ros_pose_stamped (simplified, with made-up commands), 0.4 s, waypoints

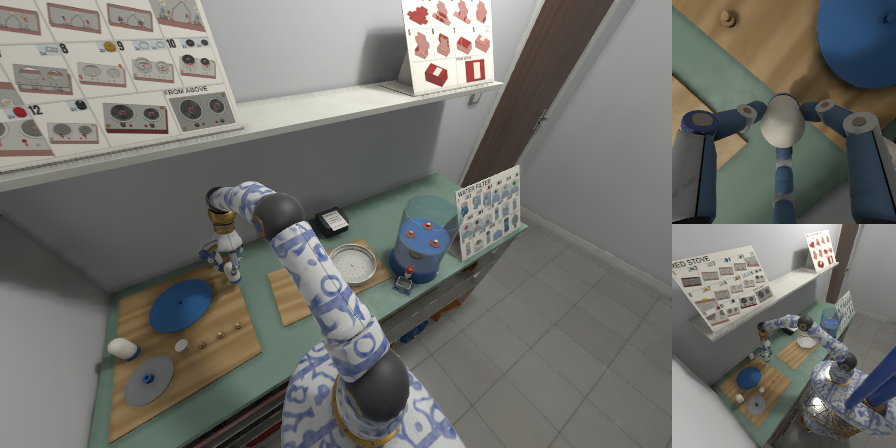R 586 196 984, -19 22 -96, 96 24 -14, 36, tips 0 -27 146, 21 13 146, -23 13 146. Base. Camera 12 110 1622, 63 -36 -69, -50 -87 0
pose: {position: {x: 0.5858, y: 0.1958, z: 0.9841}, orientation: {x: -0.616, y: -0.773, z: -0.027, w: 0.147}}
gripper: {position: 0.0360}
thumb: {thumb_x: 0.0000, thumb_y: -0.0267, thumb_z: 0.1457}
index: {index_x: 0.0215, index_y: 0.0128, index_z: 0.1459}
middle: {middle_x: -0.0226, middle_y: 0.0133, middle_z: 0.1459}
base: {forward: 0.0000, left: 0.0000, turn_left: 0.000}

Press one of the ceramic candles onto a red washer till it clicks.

pose: {position: {x: 0.5302, y: 0.0677, z: 1.0302}, orientation: {x: -0.553, y: -0.821, z: -0.011, w: 0.141}}
gripper: {position: 0.0215}
thumb: {thumb_x: 0.0000, thumb_y: -0.0139, thumb_z: 0.1406}
index: {index_x: 0.0065, index_y: 0.0028, index_z: 0.1379}
middle: {middle_x: -0.0066, middle_y: 0.0038, middle_z: 0.1378}
base: {forward: -0.0002, left: 0.0000, turn_left: 0.000}
